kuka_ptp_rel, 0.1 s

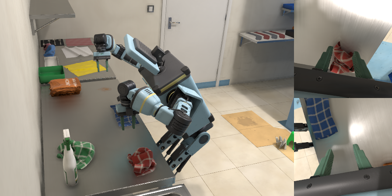R joints 138 57 -68 104 123 -100 -27, 443 -237 1130, 3 41 -91, 100 -6 0, 45. L joints 148 66 -89 115 -76 115 -39, 418 364 1052, 0 18 -98, -100 -1 0, 45. Torso joints 349. Base. Camera 737 1601 1887, -28 -84 -46, -95 30 3

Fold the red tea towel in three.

L: PTP_REL {A1 -1.02, A2 0.91, A3 -0.23, A4 0.64, A5 -1.19, A6 -0.85, A7 -1.05}
L: GRIP(38.4)
